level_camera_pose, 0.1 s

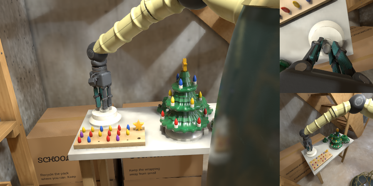R -186 419 983, 0 100 1, -80 -1 60, 28. Base. Camera 504, -2 36 93, 100 6 0
R453605496500600501420499560028 B500500500

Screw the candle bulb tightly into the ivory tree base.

R453605496500600501401500516028
